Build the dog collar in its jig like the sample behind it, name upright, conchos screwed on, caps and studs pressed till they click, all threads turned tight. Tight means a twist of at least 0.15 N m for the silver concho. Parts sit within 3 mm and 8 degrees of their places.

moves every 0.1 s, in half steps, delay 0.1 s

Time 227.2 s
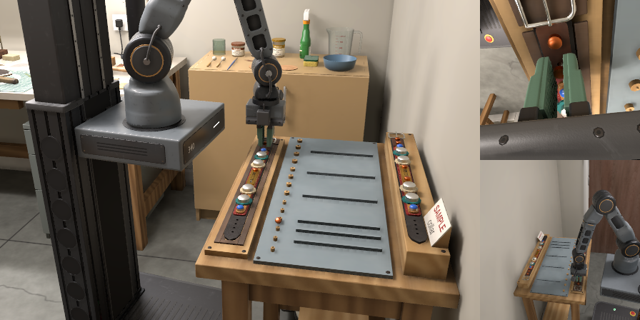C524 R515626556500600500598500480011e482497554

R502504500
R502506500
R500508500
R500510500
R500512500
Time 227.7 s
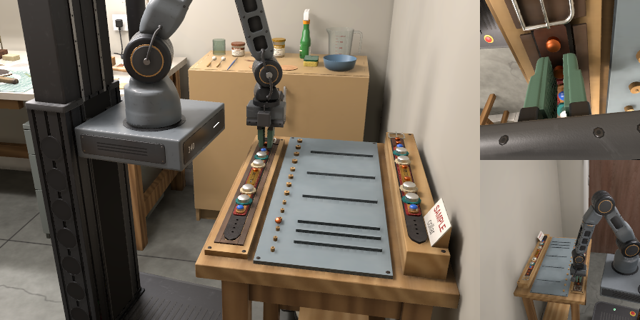C524 R515627556500600500598500480011e483498554

R500514500
R500516498
R498520498
hold
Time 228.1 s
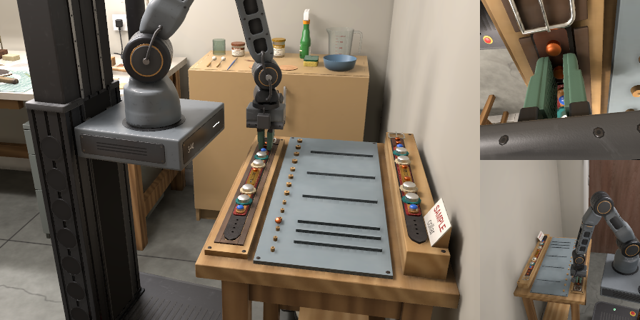C524 R515628556501600500598499480011e485499555

hold
R498510500
R498504500500500502510
R498502500500500502507
hold
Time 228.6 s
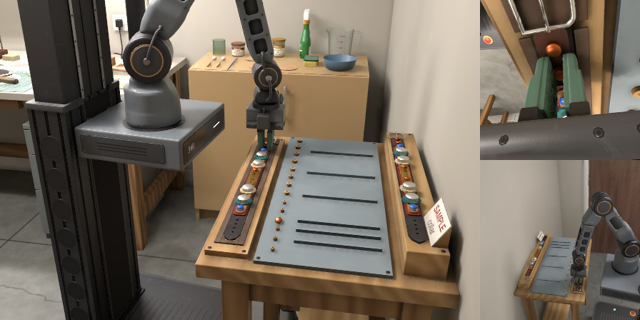C524 R515628556500600500598500480010e485499555

hold
hold
hold
R500500500
R502492500
